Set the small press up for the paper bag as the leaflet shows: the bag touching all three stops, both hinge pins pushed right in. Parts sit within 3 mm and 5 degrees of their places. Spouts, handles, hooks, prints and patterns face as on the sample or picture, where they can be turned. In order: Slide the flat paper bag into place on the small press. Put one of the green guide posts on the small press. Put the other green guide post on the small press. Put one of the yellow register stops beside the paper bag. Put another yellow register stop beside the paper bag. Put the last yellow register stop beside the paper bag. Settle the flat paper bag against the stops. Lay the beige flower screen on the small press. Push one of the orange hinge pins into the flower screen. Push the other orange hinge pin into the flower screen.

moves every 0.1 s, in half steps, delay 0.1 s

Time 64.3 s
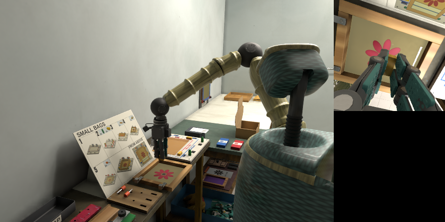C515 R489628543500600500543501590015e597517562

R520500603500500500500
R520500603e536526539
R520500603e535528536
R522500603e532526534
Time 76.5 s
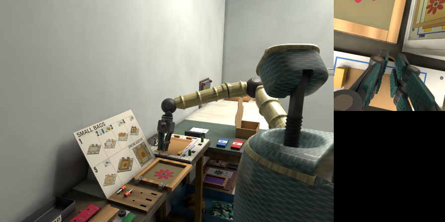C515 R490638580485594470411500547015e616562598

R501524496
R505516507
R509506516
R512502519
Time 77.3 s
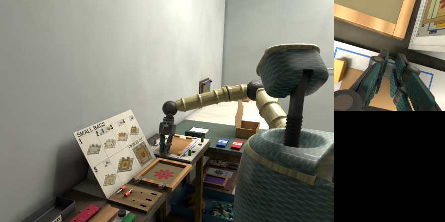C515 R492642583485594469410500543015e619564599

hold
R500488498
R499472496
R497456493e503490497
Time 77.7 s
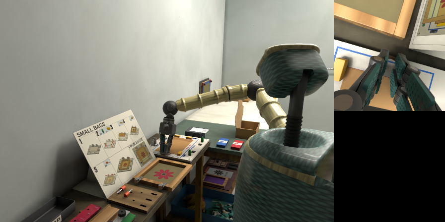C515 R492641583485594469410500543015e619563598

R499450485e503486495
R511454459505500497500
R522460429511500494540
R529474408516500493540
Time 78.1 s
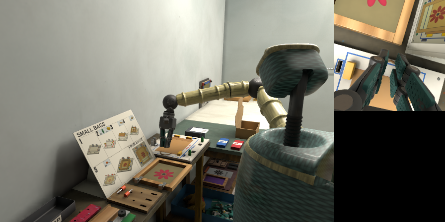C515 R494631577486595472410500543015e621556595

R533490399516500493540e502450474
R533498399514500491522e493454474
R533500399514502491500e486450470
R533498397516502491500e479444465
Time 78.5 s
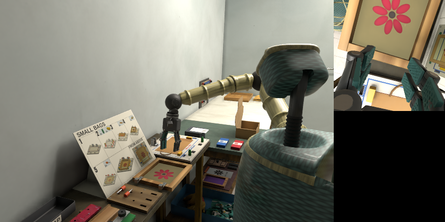C515 R501629555492598483410500543060e620545589

R533498395516500491500
R532498401514500493500
R531502406512500492500
R524506428510500494500e467462466
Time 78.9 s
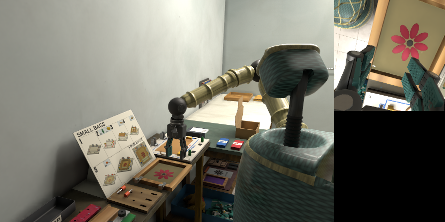C515 R508629532497600496410499544060e613531579

R515508452507500495500e474480480
R507508479e486492491
hold
R500498498
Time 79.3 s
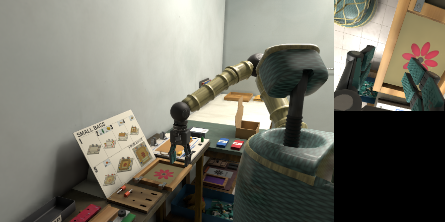C515 R511630523500600500410500544060e610528576

hold
hold
hold
R498520498500500500478
R499540496
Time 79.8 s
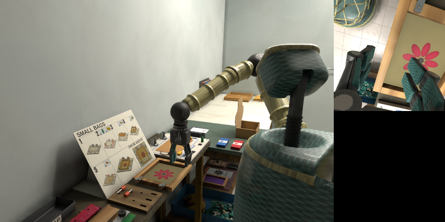C515 R511631523500600500410500544059e609528576

R499556494
R501560494e471518510
R501554496e475520511
R502540500
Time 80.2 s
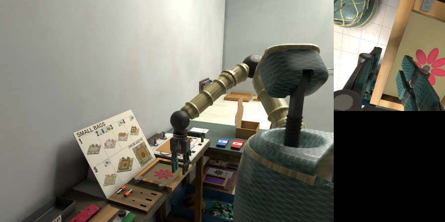C515 R511643522500600500410500544038e603532578

R500520500
hold
R500500498
R500500498500502500462
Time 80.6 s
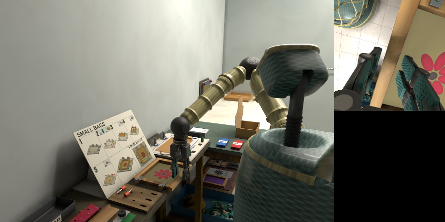C515 R511647522500600500410500544038e601532578

hold
R498500500500500500500
R500500500
hold
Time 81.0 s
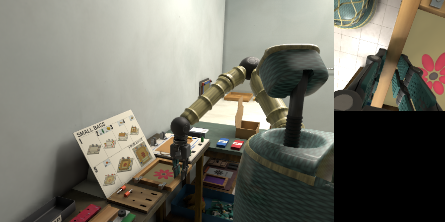C515 R511647522500600500411500545022e601532578

hold
R500496500
R500480500
R498462500
R498454500
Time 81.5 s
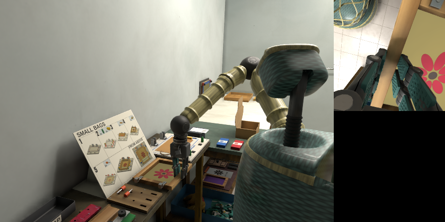C515 R511642522501600499410501545022e603531577

R500456500e521490496
R500474500
R500490500
hold
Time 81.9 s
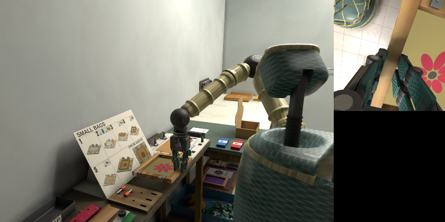C515 R511637522501600499411501545022e606530577

hold
R500478500
R503458507502504502500
R512456527502516502500
R522468548502528502500e558498507
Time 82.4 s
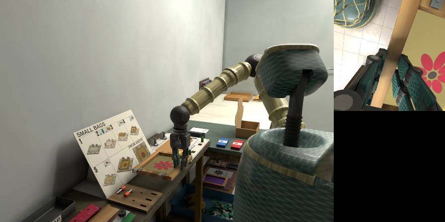C515 R512632524500600500412500547022e611527576

R525482561500534502500
R529494564500534500500
R527498561502534500500
R528498559502536500500e550506505
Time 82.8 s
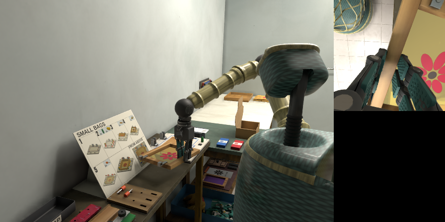C515 R517629537500600499427501568022e624529578

R529498562502536500500e550510505
R529498564502534500500e549508503
R527498561502534500500e547508502
R525498561504534501500e543506501
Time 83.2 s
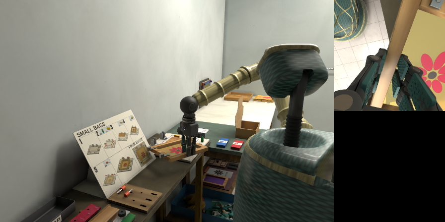C515 R524629551500600499448501585022e635531579

R523498562504534501500
R515498561502534500500
R504500558502536500500
R490500555504536501500
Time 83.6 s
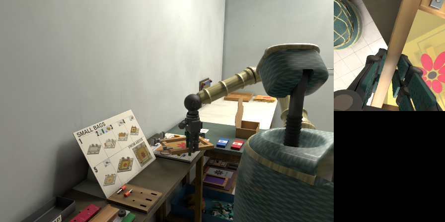C515 R528629566499600499476501597022e642532579

R476500552504534499500e476494497
R464502550502534498500e463494500
R455504547502534500500e453492498
R451502546504536501500e447490497
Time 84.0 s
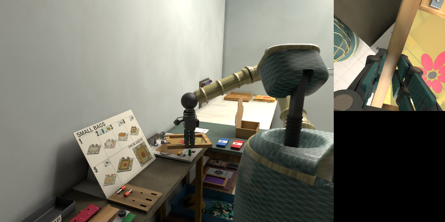C515 R522630576500600499500501600022e634531579

R451500546504536501500
R449502546504534501500
R451502546502532500500
R454502543502532500500
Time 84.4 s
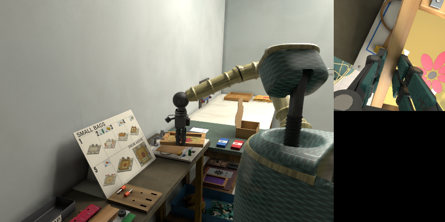C515 R512631587500600499527501596022e622530579

R462500533504526501500e460500497
R475500521504516501500
R488498510502508500500
hold
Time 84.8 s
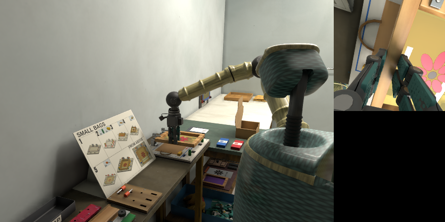C515 R504631593499600499543501590022e616530579

hold
hold
R500498500502500498500
R500504500
R496516501
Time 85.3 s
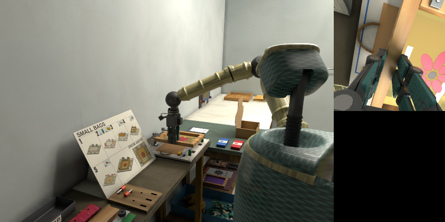C515 R504632593499600499543501590022e616530579

R496526501
R498532502
R498526500
R498516500502500498500
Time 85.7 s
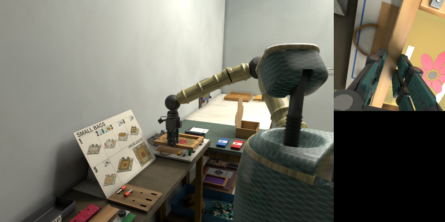C515 R504638594499600500543501590022e613532580

R496512501
R498510502
R500506500
R500502500
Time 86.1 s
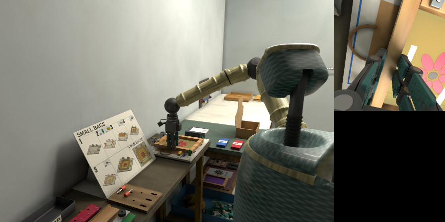C515 R503640594499600501543500590022e612532580

hold
hold
R500502500
R500506500
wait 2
R500504500
R502504498
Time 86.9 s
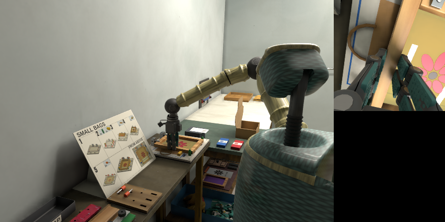C515 R503641594500600501543500590022e612532580

hold
hold
R500500500
hold
R500502500500500502514
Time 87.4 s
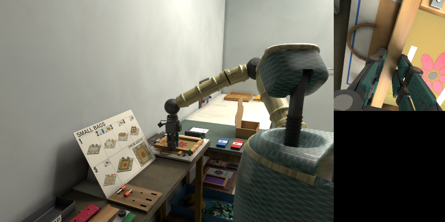C515 R504641594501600500543500590022e611533580

hold
hold
hold
R500494498e505504503
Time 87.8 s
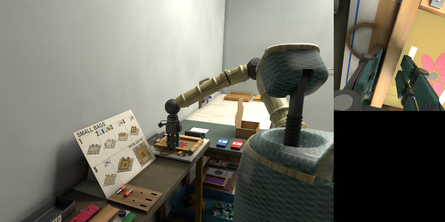C515 R504642594500600500543500590036e612533580

R500478498e510500500
R498458498
R492438482500494500500
R483434464500486502509
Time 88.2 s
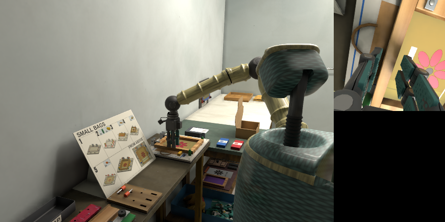C515 R503633592500600500541500591036e614531579

R473456439502476502500e495484487
R463484418501468504500
R459500409501464504500
R459500407501464504500e467494491
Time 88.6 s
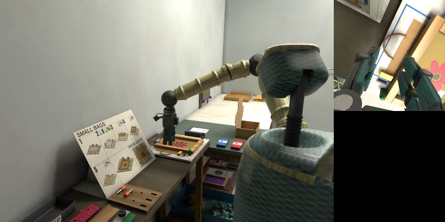C515 R496628576497600501520500598045e610527575

R460498405499464506500e465498492
R461500407499464506500e465500492
R459500409499464506500e461502491
R459498407499464506500e457502491
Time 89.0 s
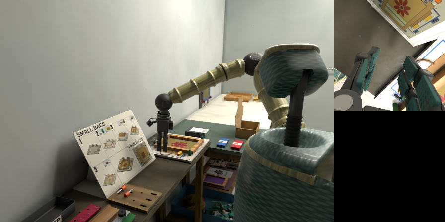C515 R487628556493600500493500600045e602527573

R461498407497466505500e455502490
R459500407497466505500e453506490
R459500407497464505500e451508489
R461500407497464503500e449510489
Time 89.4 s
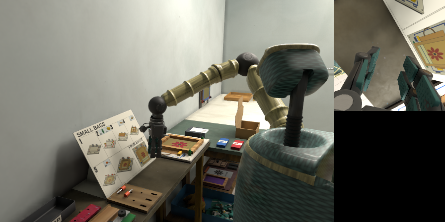C515 R478627535490599496466500594045e591527570

R461498407497464503500e447510488
R461498409497464505500e446512486
R461500409497464505500e444514486
R459500407495464505500e440518485
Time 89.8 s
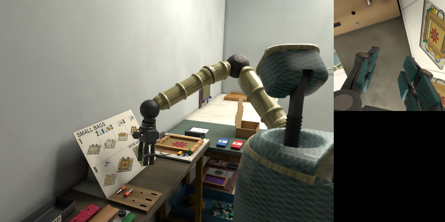C515 R469627515489599492442500581045e579529567

R459500407495466505500e438520482
R459500407495466505500e439520480
R461500407495464503500e437524480
R461500409495464503500e435526478
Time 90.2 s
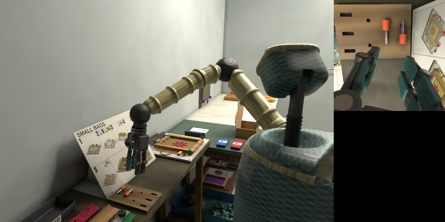C515 R460627495489598486422500563045e565533562

R460504411495466503500e436528476
R465508418495468503500e440530476
R478522444497478503500e456528486
R489532475498490502500e475520494
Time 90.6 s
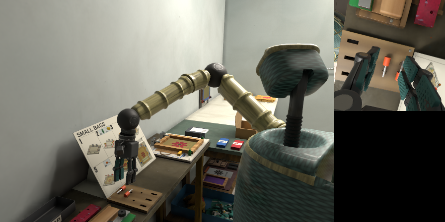C515 R453629478491598482410500544045e552539557

R497522493e490510500
Re500504502
hold
hold
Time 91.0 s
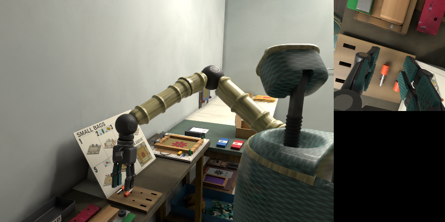C515 R453632477491598481410500543045e550541557

hold
hold
R500514500500500500483
R500530500
R500538498
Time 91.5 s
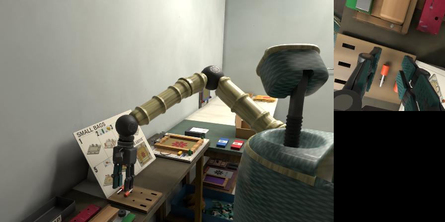C515 R453635477491598481410500543027e549542557

R502536498500498500500
R502532498
R500526500e491512504
R500514500e495510505
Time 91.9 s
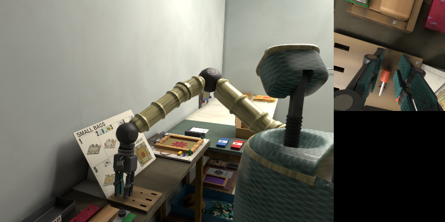C515 R453643477491598481409500542028e547544557

hold
hold
R500498500500500500472
R498500500
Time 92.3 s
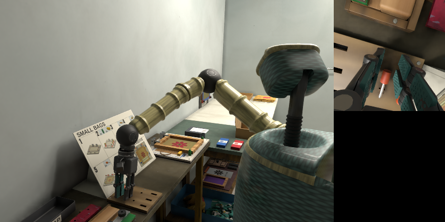C515 R453643477491598481409500542027e547545558

hold
hold
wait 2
R500498500
R502484500
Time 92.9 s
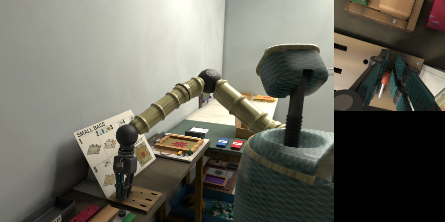C515 R453643477491598481409500542014e547545558

R503466503
R507446516
R513438534e542480522
R525452563e556492541
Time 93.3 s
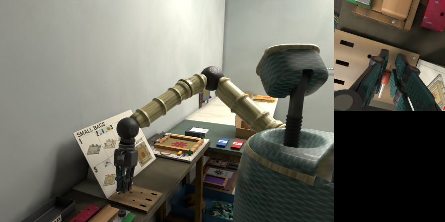C515 R454633481491598481409500542014e553541560

R537478584e566502555
R540492595e569510560
R540498597e569512556
R540500597e570514552
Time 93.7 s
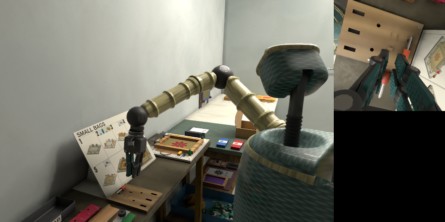C515 R464630504491598481409500542014e568543572

R540500597e569516550
R540500597e570516546
R538498596e569516542
R540498597e569518540
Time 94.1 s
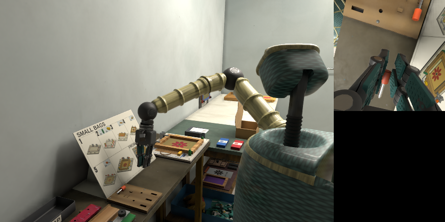C515 R472629522491598481409500542014e584546582

R540500595e568520535
R540500595e568522534
R538498596e565522529
R538498596e564520526
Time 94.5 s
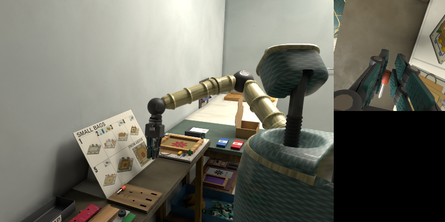C515 R481629544491598481409500542014e599551590

R540500597e562522524
R540500595e561522522
R536500596e555522518
R523498599e540520515
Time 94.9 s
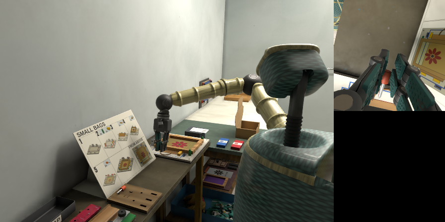C515 R490629568491598481409500542014e613557595

R505498597e518522512
R470494590
R438492576
R417492562500502500500
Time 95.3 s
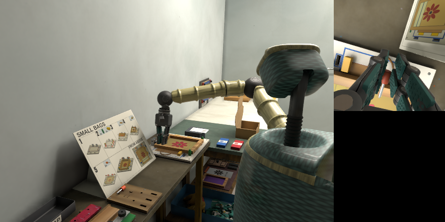C515 R485628585491598480409500542014e610560596

R409496550502502500500e412510489
R415510541e416520490
R427528533
R455540517
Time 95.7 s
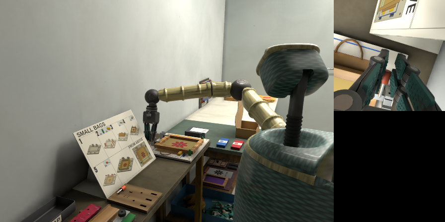C515 R467632596492598480410501543014e592564594

R483540502
R498524498
hold
hold
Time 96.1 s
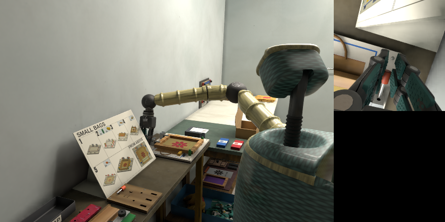C515 R466636596491598481410500543014e590566594

hold
hold
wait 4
R502500500
R503500503
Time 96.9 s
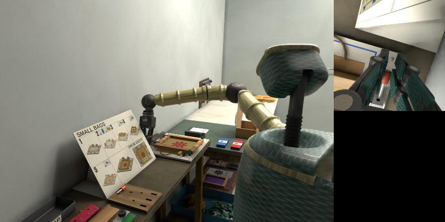C515 R466636596491598481410500543014e590566594

R505500507
R506500511
R507500514
R509498516
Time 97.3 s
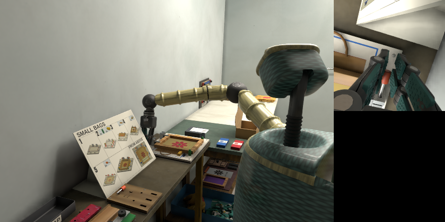C515 R467636599491598481410500543014e591566595

hold
hold
R503500503
hold
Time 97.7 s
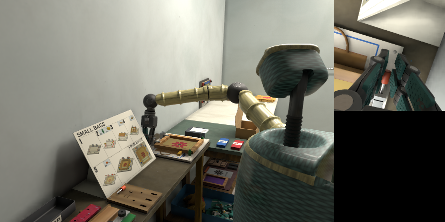C515 R468636600491598481409500543014e592566595

R503498503
R506498510
R508498518
R511498523e507508506
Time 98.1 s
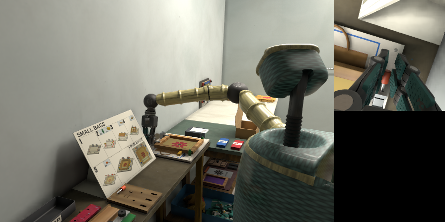C515 R469636602491598481409500543014e593567595

R511500523
R511500523
R510498521
R509498516
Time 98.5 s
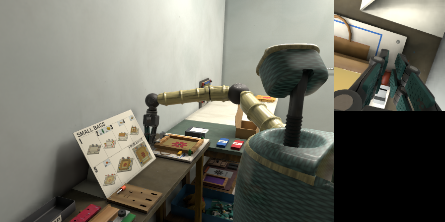C515 R470636605490598480410500543014e594568596

R509498516
R509498514
hold
hold
R505498505
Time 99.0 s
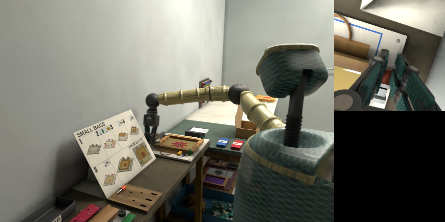C515 R470636605490597480410500543014e594568597

R504500501502500498512
R502500500
R502500500
R497498495
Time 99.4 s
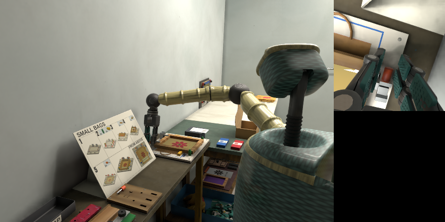C515 R471637606490598480410500543027e595568596

R497496495
R500478498
R505462495502500498500
R526460473507500497500e526472495
